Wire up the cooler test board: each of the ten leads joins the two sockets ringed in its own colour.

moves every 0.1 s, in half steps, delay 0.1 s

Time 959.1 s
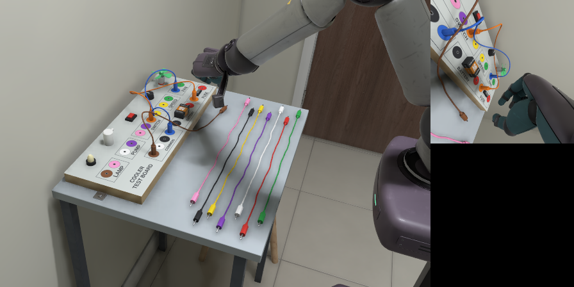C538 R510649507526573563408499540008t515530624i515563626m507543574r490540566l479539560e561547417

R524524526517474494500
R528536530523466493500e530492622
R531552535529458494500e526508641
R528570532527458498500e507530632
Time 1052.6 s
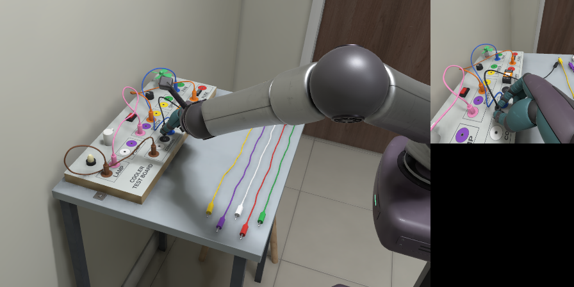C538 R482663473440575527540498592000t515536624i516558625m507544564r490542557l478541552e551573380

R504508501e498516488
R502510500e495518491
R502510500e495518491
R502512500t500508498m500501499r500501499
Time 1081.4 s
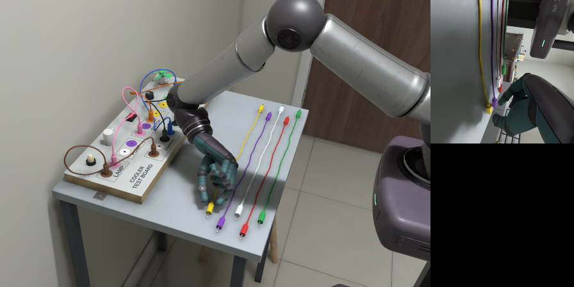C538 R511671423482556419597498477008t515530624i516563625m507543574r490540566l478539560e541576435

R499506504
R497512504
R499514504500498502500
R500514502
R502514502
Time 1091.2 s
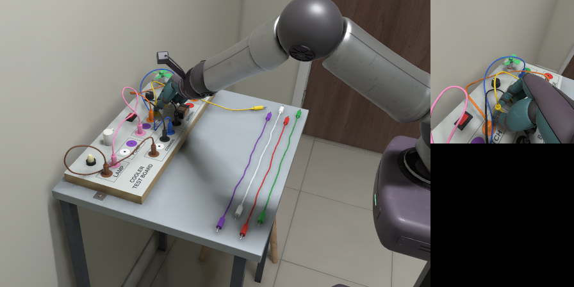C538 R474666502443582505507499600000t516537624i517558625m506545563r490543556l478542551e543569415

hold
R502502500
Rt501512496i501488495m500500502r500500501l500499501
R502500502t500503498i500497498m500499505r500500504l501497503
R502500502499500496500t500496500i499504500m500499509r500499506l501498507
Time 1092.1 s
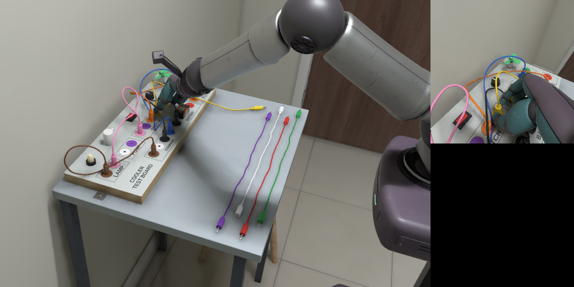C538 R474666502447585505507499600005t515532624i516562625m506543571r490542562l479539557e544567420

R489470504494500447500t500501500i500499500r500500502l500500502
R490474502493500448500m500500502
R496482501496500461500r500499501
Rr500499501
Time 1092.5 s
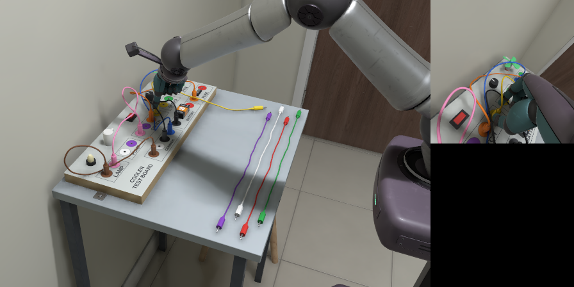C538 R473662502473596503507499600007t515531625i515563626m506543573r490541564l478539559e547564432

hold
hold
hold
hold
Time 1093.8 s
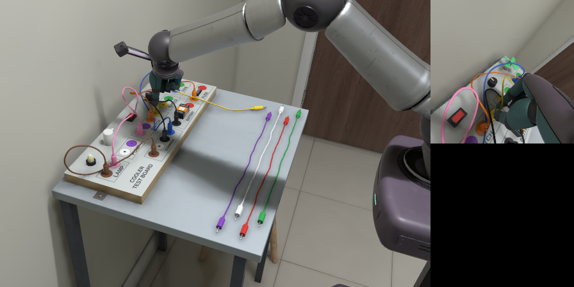C538 R473661502486599501507499600000t515538625i517553626m506543574r490541565l479539559e547566434

Rm500500497r500500497l501500497
R504510499m500500497r500500497l501500498
Rm500500497l500500498
Rm500500497r500500497l500500498
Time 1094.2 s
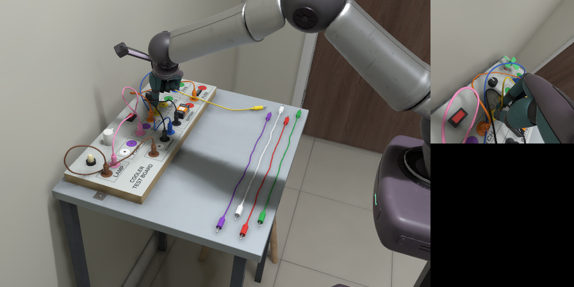C538 R473662502486599502507499600000t515538625i516553626m506543569r490540561l479539555e546566434

hold
R504512499t502515495m500500497r500501497l500501498
R504518501
R504526501m500500497l500501498
R504530501
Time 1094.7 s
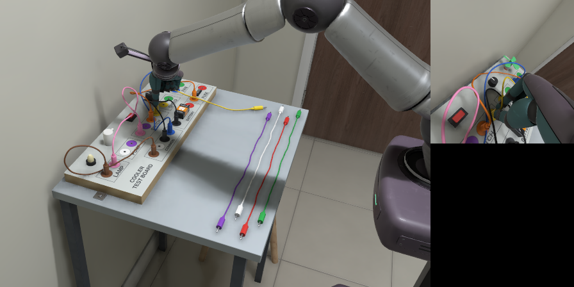C538 R473662502486599502507499600000t515538625i516553626m506543565r490541558l479540553e546566434

R504532499m500501498r499501499l500501499
R506536499
R506538499
Rm500501500r500501499
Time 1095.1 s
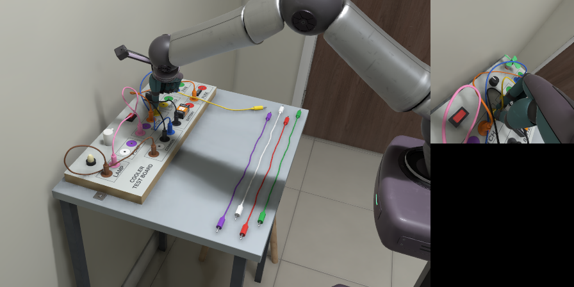C538 R473663502485599502507499600000t514538625i516552626m506544563r490542557l478541551e545567434

R506528499
R506512499
R506504501
R506504501
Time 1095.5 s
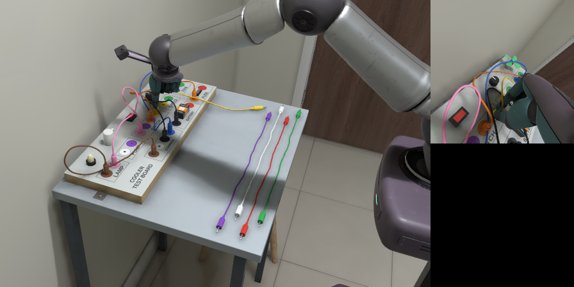C538 R473663502485599502507499600000t514538625i516552626m506545563r490543556l478541551e546567434

hold
hold
R504498501500500500500
hold
hold
hold
R502498500
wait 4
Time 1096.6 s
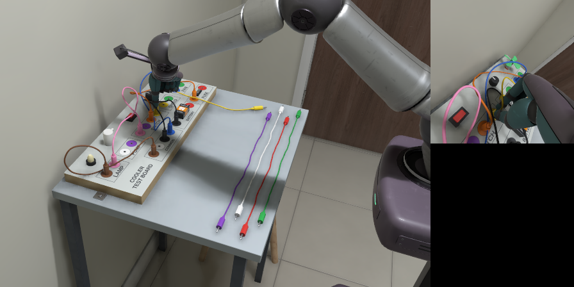C538 R473663502486599501507500600000t514538625i516552626m506545563r490543556l478541551e546567434

Rt502512496i502489496m500500501r500500501
Rt501504498i500498499m500499505r500498503l501499503
Rt501495499i499508500m500497508r500498506l501497505
Rt501493499i499510499m500499508l500499505
Rt501493500i499511499m500500503l500499503
Rt500496500i499506500m500500502r500500502l500500502
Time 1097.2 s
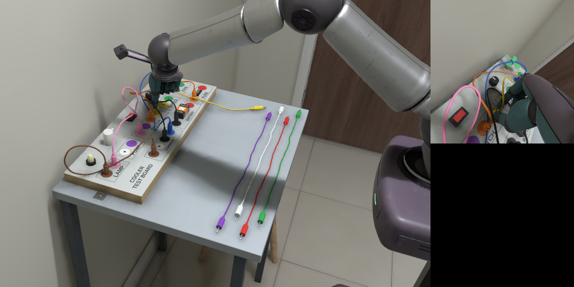C538 R473663502486599501507499600001t515534624i516558625m506543571r490540561l479539556e546567434

Rm500500502r500500502
Rr500500502l501500502
R504492501r500500502
R508480501498500500500i500499500m500500501r500500502l500500502
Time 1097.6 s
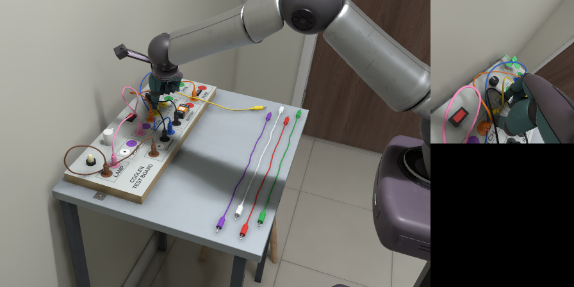C538 R473663502486599501507499600008t515530624i515564625m506543574r490540564l479539558e546567434

R516458502l500500501
R525434506
R547422513499498490500
R576420521500494476500
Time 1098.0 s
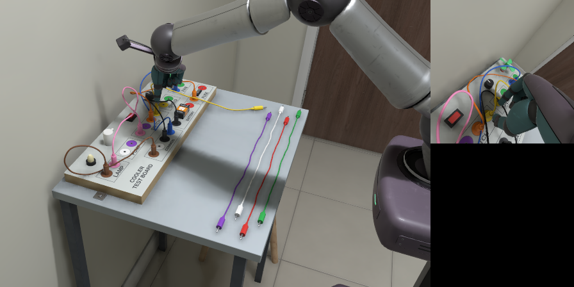C538 R474658502486599501507500600008t515530624i515563625m507543574r490540566l478539560e548563434

R604434532498488457500
R624452539498484445500
R633470542499482437500
R639486543502482434500
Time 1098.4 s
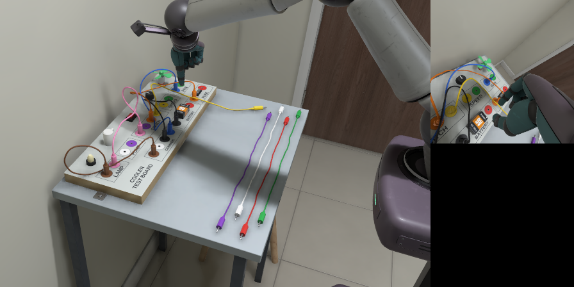C538 R492646508509600500500500600008t515530624i515563625m507543574r490540566l478539560e555555435

R639498543504482430500
R640510541504482430500
R636522540507482428500e487516506
R632536538509480428500
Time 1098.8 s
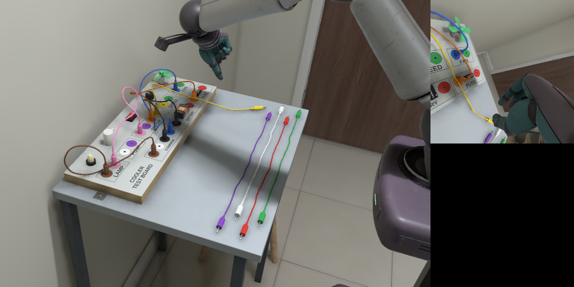C538 R515645515546589505489500599008t515530624i515563625m507543574r490540566l478539560e557553437

R622558534512480431500
R609580530514480435500
R584596523512484449500
R556602514507490467500
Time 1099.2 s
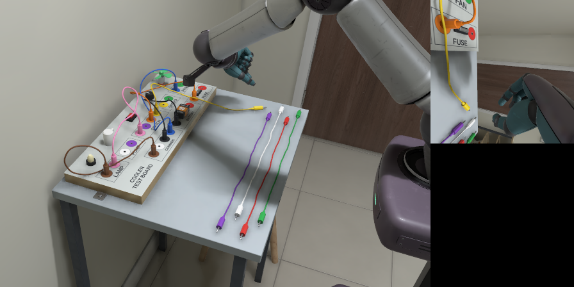C538 R536654521574565517478499598008t515530624i515563625m507543574r490540566l478539560e552559437

R531594507505496482500
R516580502
R506554501
R502530500
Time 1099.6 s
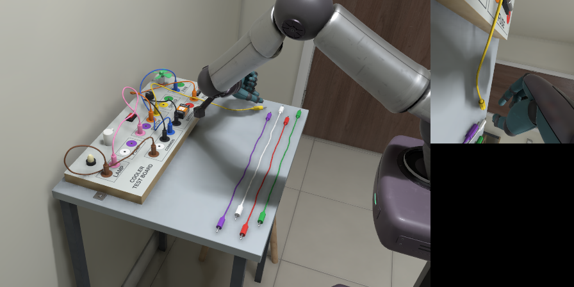C538 R542669523581555521475499597008t515530624i515563625m507543574r490540566l478539560e544571437

hold
hold
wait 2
R502502500
R500506500500498500500
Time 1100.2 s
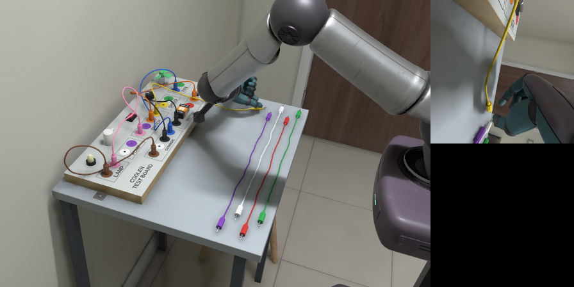C538 R541671523580556521475499597008t515530624i515563625m507543574r490540566l478539560e543574438

R500510500
R500512500
R500514500
R500514500500500502500
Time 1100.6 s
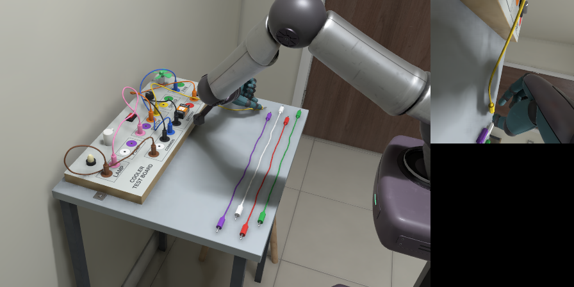C538 R541673523580555522475499597008t515530624i515563625m507543574r490540566l478539560e542575438

R500514498e499508508
R502514498
R502514500
R504512501
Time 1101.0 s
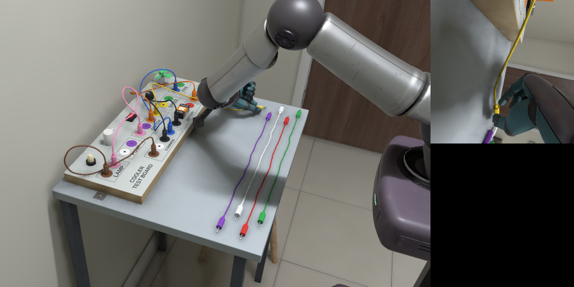C538 R541675523580556521475499597008t515530624i515563625m507543574r490540566l478539560e542576438

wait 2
R502498500
hold
Rt501501501
Rt501500500
hold
Rt501500500
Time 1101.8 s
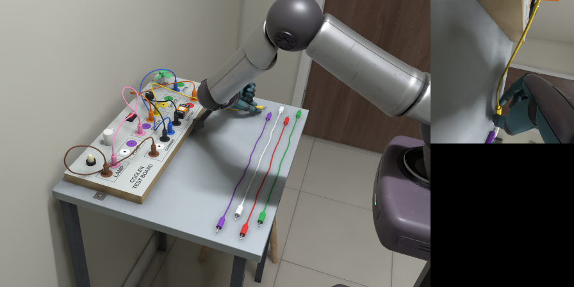C538 R541676523580556521475499597008t514530625i515563625m507543574r490540566l478539560e541577439

Rt501505500i501495500
Rt500504500
Rt500505500i500495500
Rt500504500i500495500
Rt500502500i500497500
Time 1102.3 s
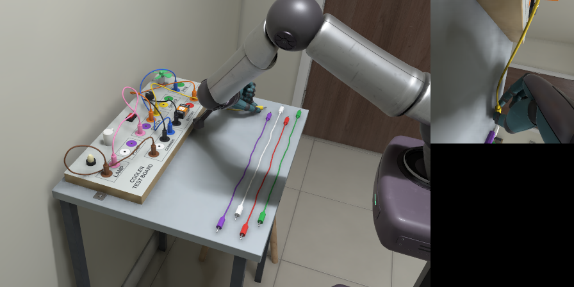C538 R541676523580556521475499597002t515534624i516559626m507543574r490540566l478539560e541577439

R502500498t501504498i501495498m500500499
Rt501508497i502491496m500500497r500500498l501501498
Rt501506498i501493497r500500497
Ri501494498m500500497l501500497
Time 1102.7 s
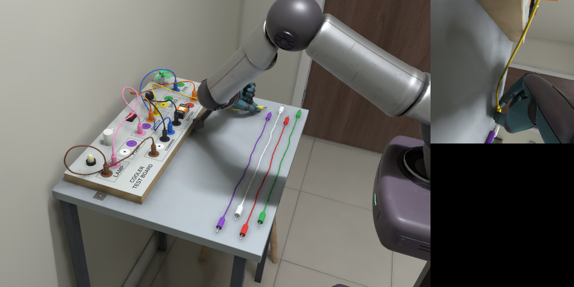C538 R541676523580556522475499597000t515535624i516558625m507543573r490541565l479539559e541577439

Rm500500497r500500497l500500498
Rm500500497r500500497l500500498
hold
Rm500500497r500501497l500501498
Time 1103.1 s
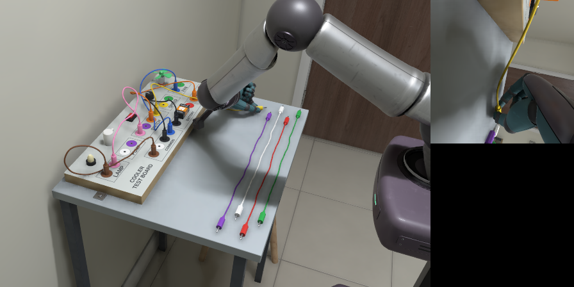C538 R541676523580556522475499597000t515535624i516558625m507544569r490540561l479540556e541577439

hold
R502494500
R502480500
R502460500
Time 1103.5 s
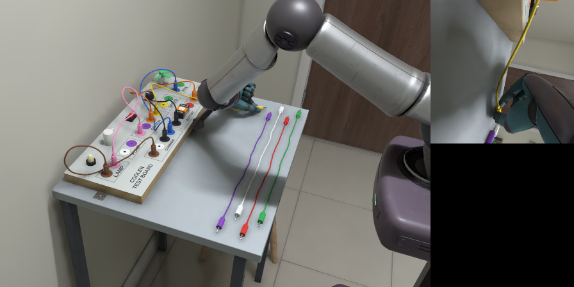C538 R541676523580556521475499597001t515535624i516558625m507544567r490541559l478541554e541577439

R500436500
R496414499499500504500m500501499r500501499l500500499
R486392500498502512500
R472378498494506525500
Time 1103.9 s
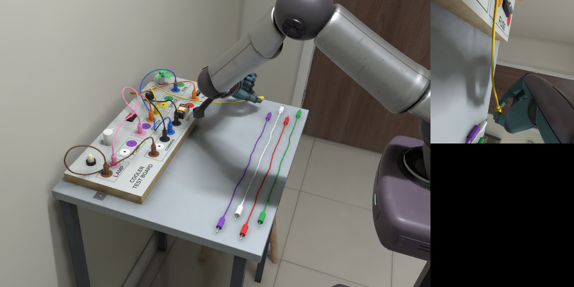C538 R541668523580556521475499597001t515535624i516558625m507544566r490542558l478541554e544571437

R454378495490510543500
R438392495487512561500
R426412493485514571500
R418430492487516577500
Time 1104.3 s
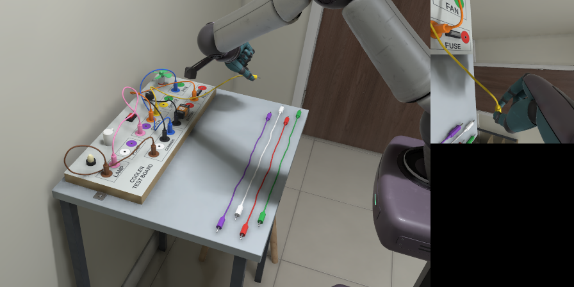C538 R532648522564576514480499598001t515535624i516558625m507545566r490542558l478541553e555556436

R416448492486516579500
R415460489488516581500
R413470489490516581500
R411478489492516582500t501506498e535476507
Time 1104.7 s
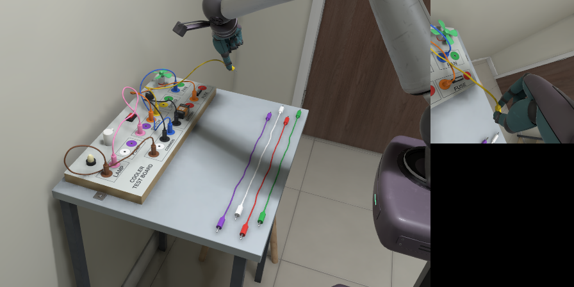C538 R517641520526596503489499599001t515535624i516558625m507545566r490542558l478541553e565547438

R411486487494516580500m500500499e524484504
R411496487496516580500t501507498i501493498e510492498
R411504487500516581500t500508497i501491497m500500498r499500499l500501499
R411514485501514577500t500507498i501493498
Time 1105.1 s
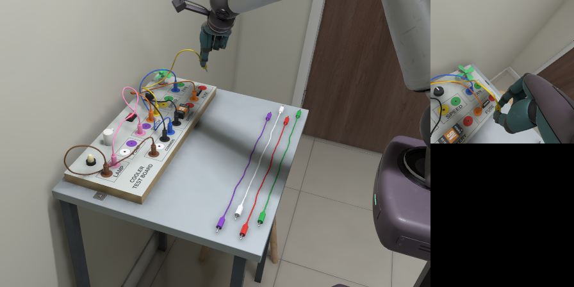C538 R500639518482598500498500600001t515535624i516557625m507545565r490542558l478541553e569544439

R417528486502512567500t501508498i502492497r500501499
R429542487502510553500t502510497i502490496r500501499l501500499
R451552491501506533500t502511497i502489496m500500499
R473550494t501513496i501488496
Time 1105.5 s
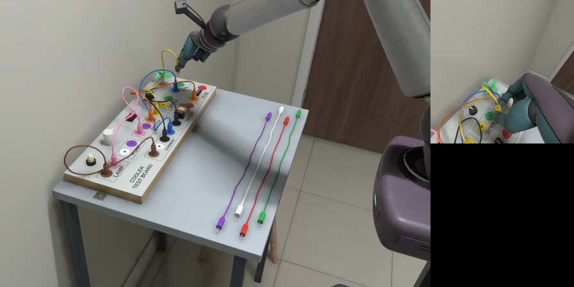C538 R485643516448585503506500600001t515535624i517557625m507545564r490543557l478541552e562548434

R490532499501500506500t501509497i501492497r500500499
Rt501505499i501495499
Rm500500501r500500501
Rm500500502l500500501
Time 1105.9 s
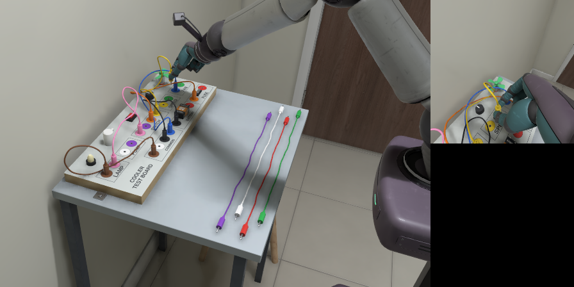C538 R483649515444583503506500600001t515535624i516558626m507545563r490543556l478541551e556553431

Ri500494498
hold
R491498495
R479498489502500502500
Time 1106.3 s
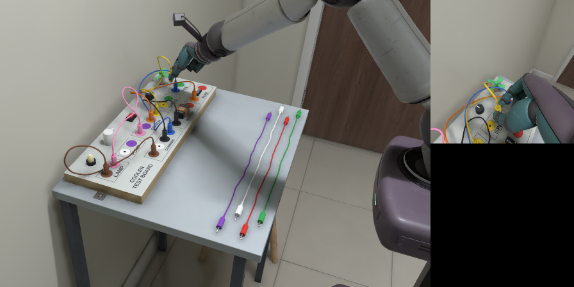C538 R483649515444583503506500600001t515535624i516558626m507545565r490543557l478541552e556553431

R474514486
R477534489
R487554494
R494562497
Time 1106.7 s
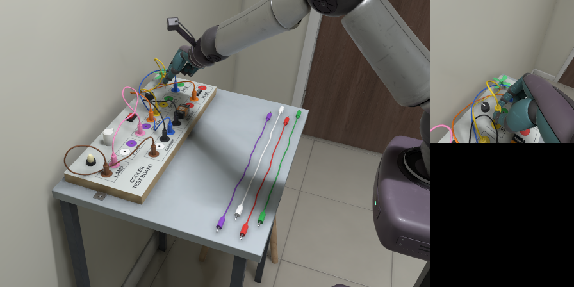C538 R479652513444583504506499600001t515535624i516558625m507545565r490543557l478541552e553556429

R500558500
R502550498
R502534500
hold
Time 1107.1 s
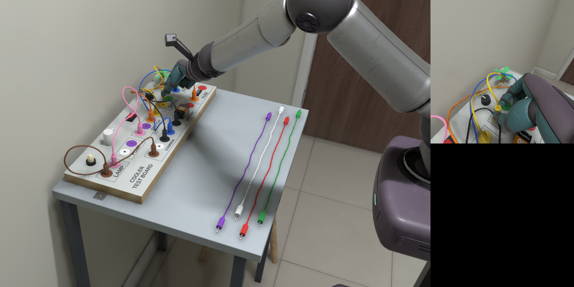C538 R478661513444582504506499600001t515535624i516558625m507545565r490543557l478541552e547563427

hold
hold
hold
hold
